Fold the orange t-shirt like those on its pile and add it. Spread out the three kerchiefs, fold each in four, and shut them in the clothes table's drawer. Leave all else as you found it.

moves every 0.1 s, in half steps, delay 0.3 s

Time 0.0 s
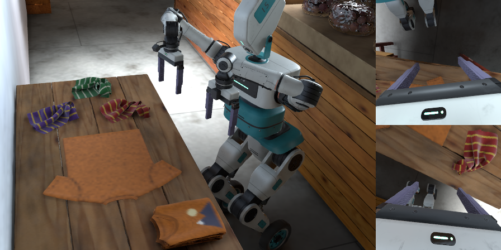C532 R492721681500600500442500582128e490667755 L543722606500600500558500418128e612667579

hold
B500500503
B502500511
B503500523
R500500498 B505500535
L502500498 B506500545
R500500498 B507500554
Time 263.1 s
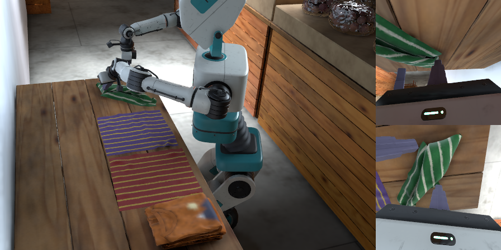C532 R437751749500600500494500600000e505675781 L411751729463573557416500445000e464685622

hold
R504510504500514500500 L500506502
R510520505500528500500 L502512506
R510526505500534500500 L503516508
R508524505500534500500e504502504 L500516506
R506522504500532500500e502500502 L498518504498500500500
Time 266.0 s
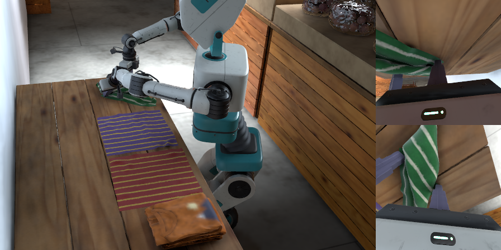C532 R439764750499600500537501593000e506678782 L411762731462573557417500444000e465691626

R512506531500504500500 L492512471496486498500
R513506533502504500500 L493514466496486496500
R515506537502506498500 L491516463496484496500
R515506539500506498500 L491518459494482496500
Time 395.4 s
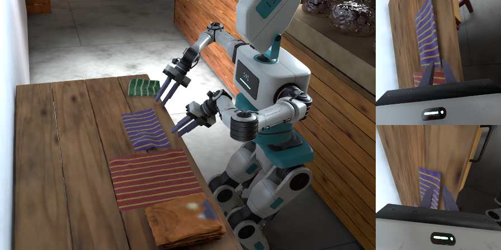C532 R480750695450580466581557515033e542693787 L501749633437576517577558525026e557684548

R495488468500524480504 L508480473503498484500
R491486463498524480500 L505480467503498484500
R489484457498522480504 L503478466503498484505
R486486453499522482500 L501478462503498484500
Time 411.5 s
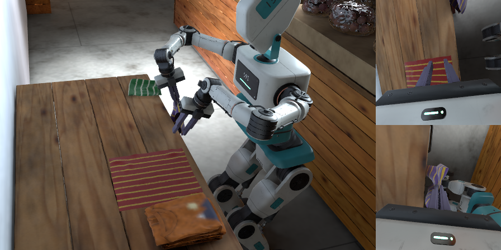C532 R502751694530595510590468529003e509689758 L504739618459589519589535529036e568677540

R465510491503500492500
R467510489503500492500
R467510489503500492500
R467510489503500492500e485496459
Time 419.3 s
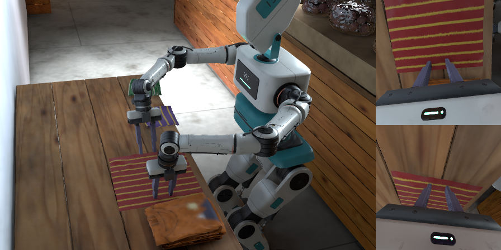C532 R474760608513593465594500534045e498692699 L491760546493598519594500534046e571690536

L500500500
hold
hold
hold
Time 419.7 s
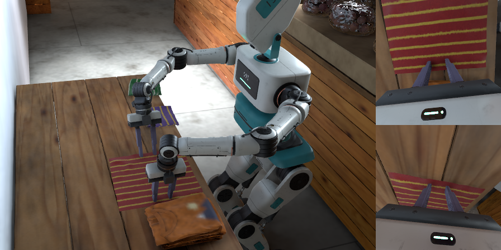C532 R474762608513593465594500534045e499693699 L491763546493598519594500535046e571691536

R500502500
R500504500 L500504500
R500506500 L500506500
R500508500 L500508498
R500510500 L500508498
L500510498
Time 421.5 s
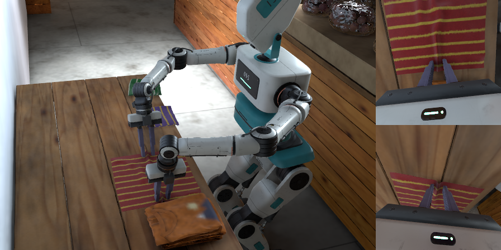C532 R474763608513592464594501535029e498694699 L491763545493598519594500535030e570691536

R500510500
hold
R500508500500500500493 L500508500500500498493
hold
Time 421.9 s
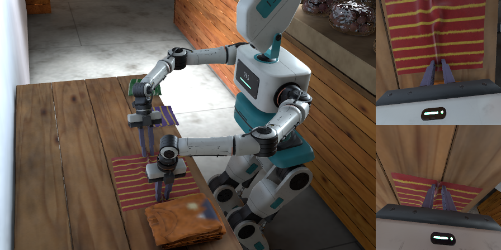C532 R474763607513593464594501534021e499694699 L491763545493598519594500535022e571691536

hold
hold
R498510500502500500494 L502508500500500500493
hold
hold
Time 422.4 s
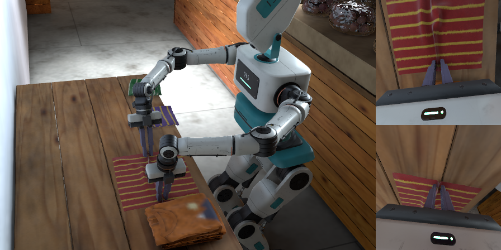C532 R474763607512592464594501535015e498694699 L491763545493598519594500535015e570691536

hold
R500508502500500500495 L502508498502500498495
L502510498
R500510502
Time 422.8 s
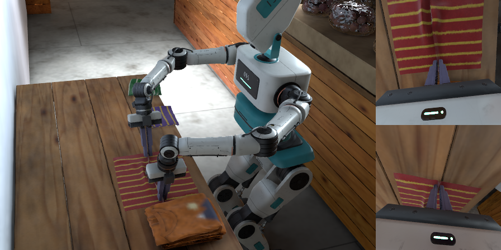C532 R474763607513593464594501535008e499694698 L491763545492598519594501535007e571691536

hold
hold
hold
L502508500
hold
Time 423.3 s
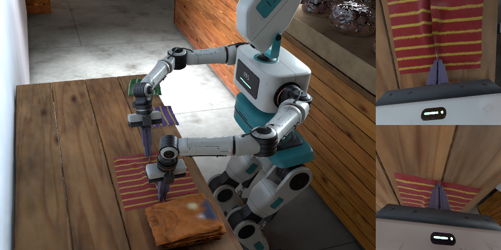C532 R474763607512592464594501535002e498694699 L491763545493598520594500535002e570691536

hold
L502510498
R500508502
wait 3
R500488502502500502500 L502486498498502502500
R500466504500500504500 L502464496498502504500
R498450502 L500448498498500506500
R498450502500500504500 L500450502498500504500
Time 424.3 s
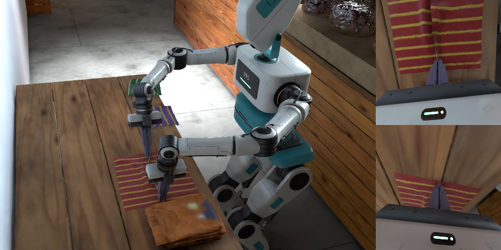C532 R474762608512593464594501535002e498693699 L491762545493598519594500534002e571691536

R500454500500500504500 L500452500498502504500
R500454500498502506500 L500450500498502506500
R496448500497502508500 L500448502497502508500
R494444500497502510500 L498444502497502510500
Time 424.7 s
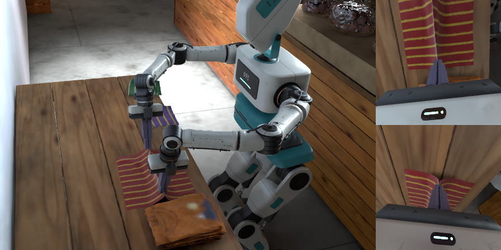C532 R474751608509593464594504534002e498687701 L491751545489598518594505534002e574687534

R494440500497502510500 L498440504497502512500
R492438503495502512500 L500438506495502512500
R490442505495502514500 L501442508495502512500
R489450507497500512500 L499450512497502512500
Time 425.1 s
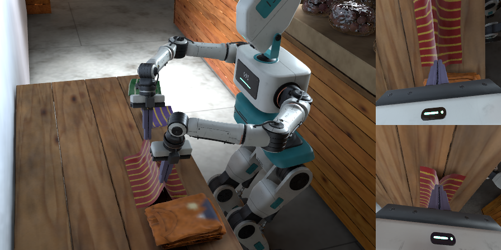C532 R473741608502592462594511533002e498683704 L491741545482597516594512532002e577683533

R489462509497500512500 L497462512497502512500
R485472515495502514500 L493474517495502512500
R482480527495500514500 L486480527495500514500
R477484538495500512500 L479484538495500514500
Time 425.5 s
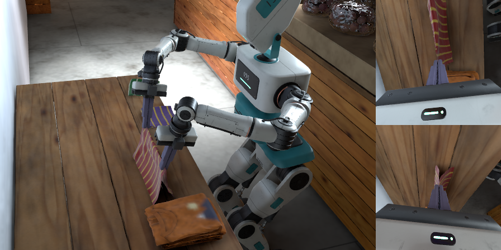C532 R471729609493591459592521532002e499676707 L491729547473596513593522531002e582680531

R474488546495500512500 L474486546497500514500
R474490548495500514500 L472490548497500514500e491490507
R475492544497500512500 L473494544497500514500
R479496538499500510500e507496542 L477496538497500512500
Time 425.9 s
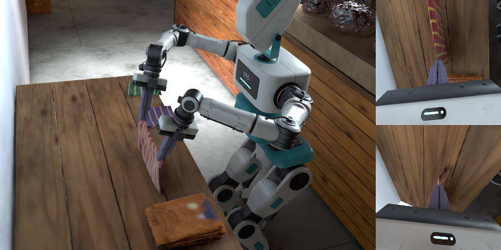C532 R466724617482588455589534530002e499673719 L487724555462592509590534529002e583678531

R480498532499500508500 L481498534499500508500
R482500529498500506500 L484500529498500506500
R484502527498500504500 L484502529498500506500
R486502527498500504500 L484504527498502506500
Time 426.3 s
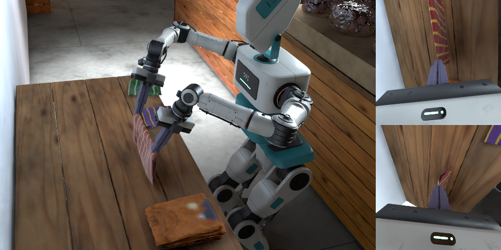C532 R461723626475585453586542529002e500673729 L481723564455589507586542528002e581677532

R486504525498500504500 L486504523498502504500
R488506521498500504500 L489504519498500504500
L493502513
R498500502
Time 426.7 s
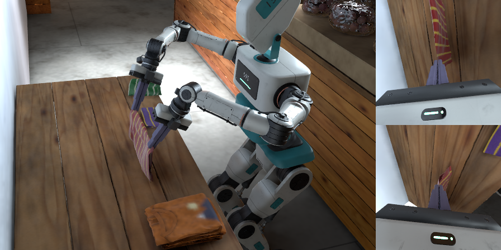C532 R457723631472583452585545528002e501675735 L478724570451587506585545527002e578677534

hold
R500500500
L500500500
hold
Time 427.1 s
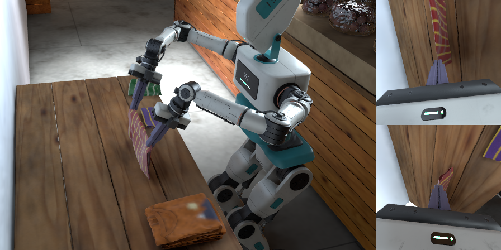C532 R456724633471583451584546528002e501675736 L477724571450587506584546527002e577677534

hold
hold
hold
R504514502498500506500 L502514500498500504500
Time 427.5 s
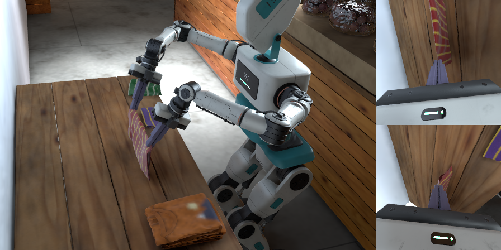C532 R456724633471583451584546528002e501675736 L477724571450587506584547527002e577677534

R508530501497500510500 L506530502497498508500
R512536503497500510500 L510536503497498510500
R514536505497500508500 L514536505497500510500
R519536507497500508500 L519536507499500508500
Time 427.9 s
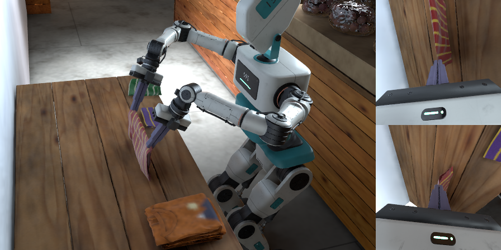C532 R457727633468581451582550528002e502677738 L478727571448585504583549527002e579679533

R523536506497500508500 L523536506498500506500
R529538510496500506500 L529536508498500506500
R531538512498500506500 L531538510498500506500
R533536511498500506500e505512518 L533538511496500506500
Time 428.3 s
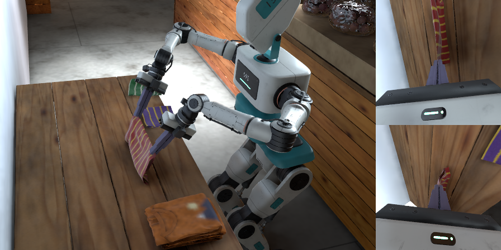C532 R461735634463577449579556526002e502680743 L482735573442582502579555526002e584683530

R535540511498500506500e505514516 L535538511496500506500
R537540511496500506500 L537540513498502506500e527514490
R539540511498500506500 L537540513498502506500
R537538511498500506500 L537538511498500506500
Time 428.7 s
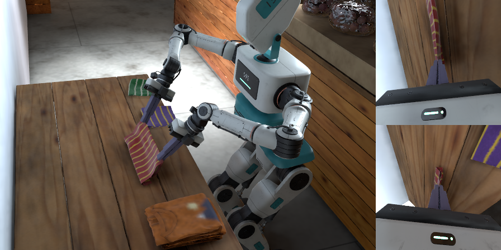C532 R467742637459575448576559525002e503683746 L488742575439579501576559525002e588686528

R537536511498500506500 L537536511498500506500
R535532511498500504500 L537532511498500504500
R533528511498500504500 L533528511498500504500
R531526510 L531526510
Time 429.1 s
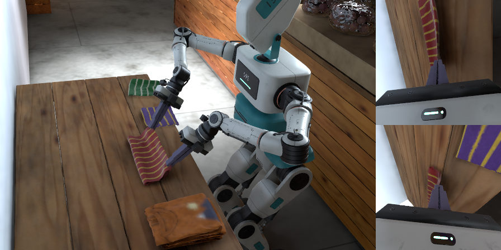C532 R477752639455571446573564524002e504690750 L497752578434575500573564524002e595691526

R531524510500500502500 L531524510500500502500
R529522510498500504500 L529522510498500504500
R525520510 L527520508
R514512505 L516512505
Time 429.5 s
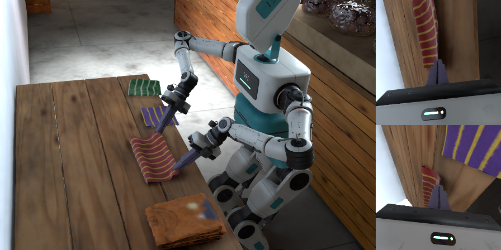C532 R484757642454570445572566524002e505695752 L504757580433574499572566524002e599694525

hold
hold
R500500500
hold
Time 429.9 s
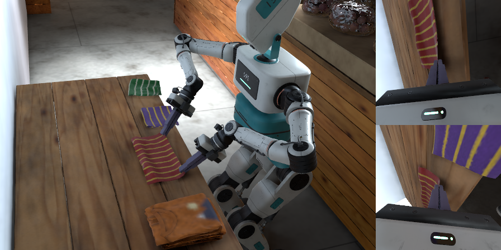C532 R487760643453569445571567523002e506698752 L508760581431573499571567523002e601696525

R500498500500500500508 L498498500500500502510
R498494498 L494494500500500502508
R494492498500498502518 L494490498502500500518
R494490498 L494488498
R498490500500500500500e498484500 L496490498
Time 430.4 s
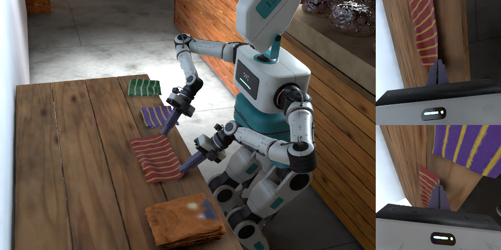C532 R487760643453569445571567523002e506698752 L507760581431572499570567523002e601696525

R502492500e498488496 L500494500e498492502
L504496502
hold
hold
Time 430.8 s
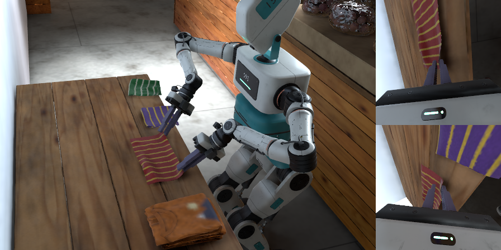C532 R486758643453568445570567524020e506696753 L506758581431573500570567524019e601696525

R500500500
hold
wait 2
R515492509503500492500 L515494507502500494500
R529484516505500486500 L529486514503500486500
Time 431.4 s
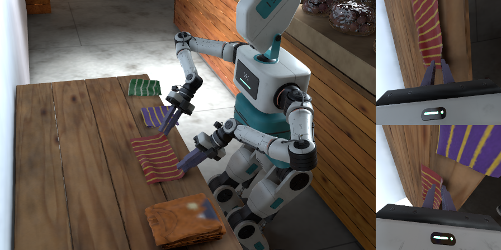C532 R487757643453569445570567524020e506695752 L507757581431573500570567524020e601694525

R533478513505500484500 L533480513505500484500
R529482510507502481503 L529482510505500482503
R522482502507504481500 L522484502505500482500
R518482497507506481508 L518480499505500484504
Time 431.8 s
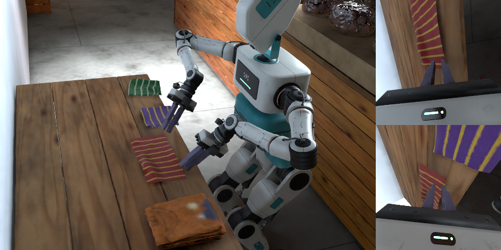C532 R492754645459574447576560525020e507692754 L512755584437578501576561525020e601692525

R509484493505516484500 L515478493507500485500
R505484490505524486507 L511478489507500485500
R503484484507528485500 L511478485509500485500
R500484478507528485505e479470437 L511476481509502487503
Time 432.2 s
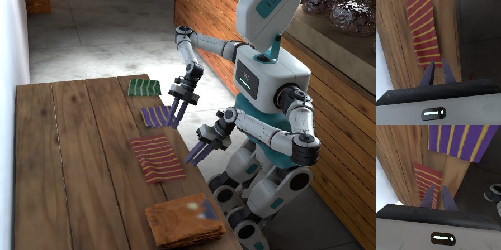C532 R495750645466581453585549522028e505687750 L516750583447585505582550527024e602688525

R498484474505530486500 L510474477507502487500
R496484470505530486505 L510474473507502487500
R493486464505528486500 L508472469507500487500
R493486458505528486505 L507472463507500485503
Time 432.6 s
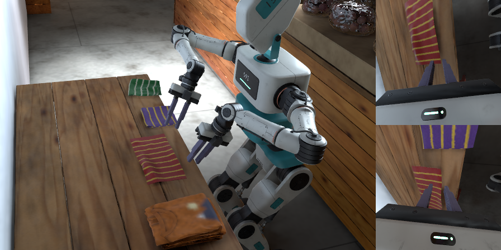C532 R496747641466587464592538505038e501681738 L519745579456589511587539529027e606687524

R488486453505530486500 L503472460507502485500
R484486451505526486500 L501472460507502487500
R490492469503516492500 L500482474506500494500
R497498490 L499494490502500498500
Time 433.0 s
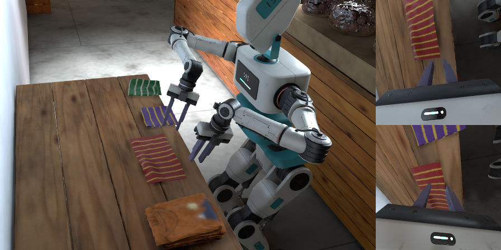C532 R494744632470592475595527485048e498678722 L520739572466593516591528530030e608686524

hold
L500502502
Le504492500
hold
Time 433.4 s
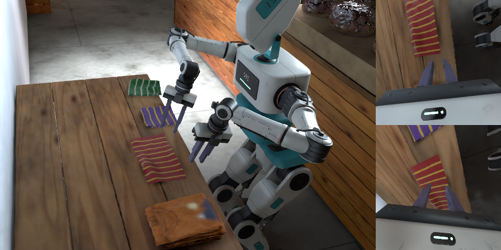C532 R493743628472593479595524478048e498677716 L520736568469593519592525530030e608685524

R496500496500506496500
R491502487501518490500
R488502479503528488503
R488502479505530488500
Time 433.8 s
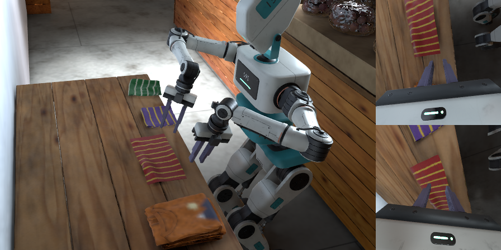C532 R493743628472593478595524478048e498677716 L520736568469593519592525530030e608684524

R490504481503530486504
R490504481503530486500
R490506479503530488500
R490506479503530488500
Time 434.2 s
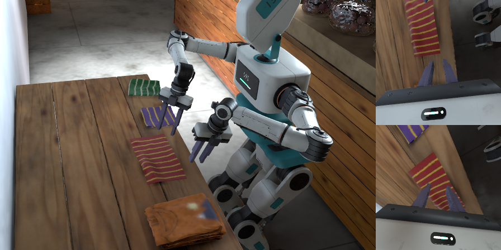C532 R490743623478597487589514457052e498678707 L520737568469593518592525531030e608684524

R490508481503530486503
R490508481503530486500
R492508479503530488500
R492508481503530488500
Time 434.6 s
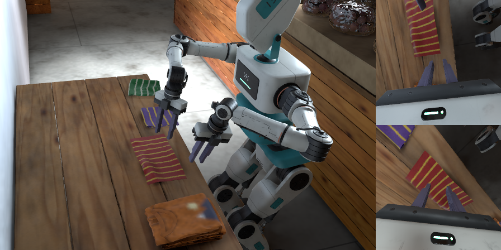C532 R488745619487599494578507438055e500680698 L520737568469593518592525531030e608684524

R492510481503530488504
R492512481503530488500
R492518477501532492500
R490528475500532498500
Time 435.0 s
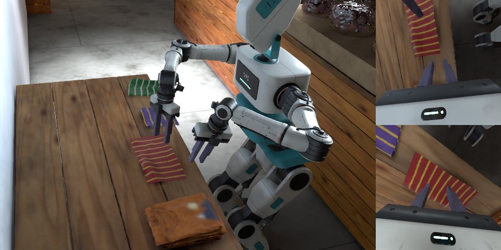C532 R486747614496600499562501422059e502682689 L520737568469593518592525531030e608684524

R490538479500532500505
R493540483500530500500
R495538488500522500500
R498534496500512502500
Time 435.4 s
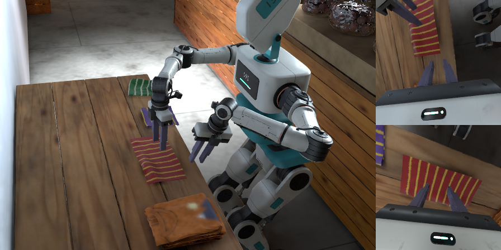C532 R484753609500600500541500409064e505686681 L520737568469593518592525531030e608684524

R500530500
R500524500
R500518500
hold
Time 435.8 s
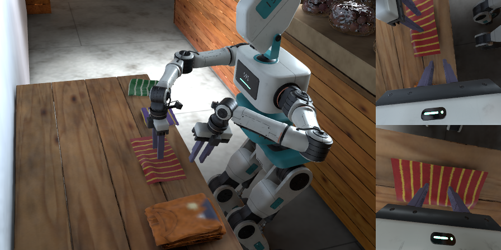C532 R484760608500600500531500405064e506689679 L520737568469593519592525530030e608684524

hold
hold
R500502500
R500506500
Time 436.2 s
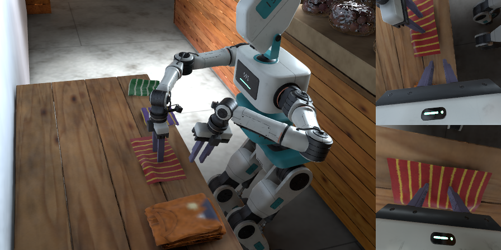C532 R484763608500600500531500405064e506691680 L520737568469593519592525531030e608684524

R500508500
R500508500
R500510500
hold
R500510500500500500493
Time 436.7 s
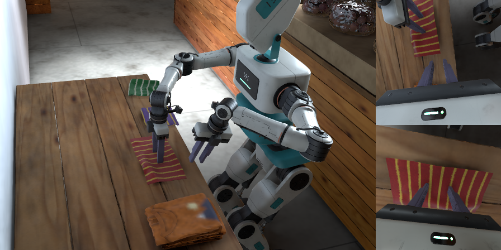C532 R484764608500600500531500405064e506691680 L520736568469593519592525531030e608684524

hold
R500510500500500500493
hold
R500508500
hold
R500508500500500498493
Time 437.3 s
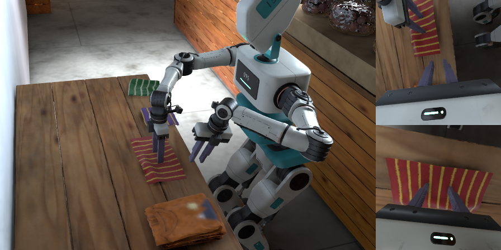C532 R484764608500600500531500405061e506692680 L520736569469593519592525531030e608684524

hold
R500510500
hold
R500510500500498500494
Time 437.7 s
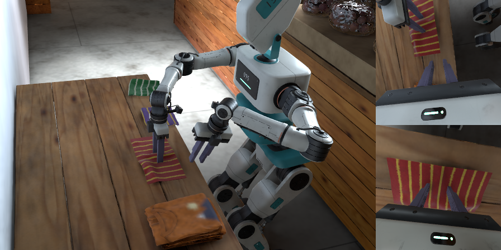C532 R484764608500600500531500405056e506692679 L520736569469593519592525531030e608684524

hold
R500510500500500500500
hold
R500508500500500500493
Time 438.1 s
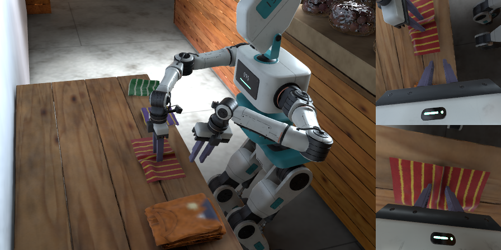C532 R484764608500600500531500405045e506692679 L520736569469593518592525531030e608684524

R500510500
hold
hold
R500510500500500500494
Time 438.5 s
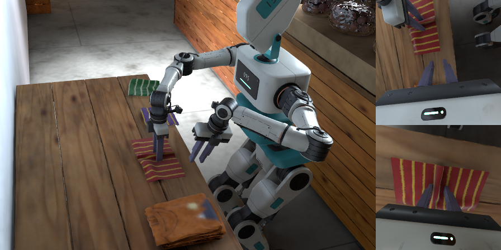C532 R484764608500600500531500405038e506692679 L520736569469593519592525531030e608684524

hold
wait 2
R500510500500500498493
hold
hold
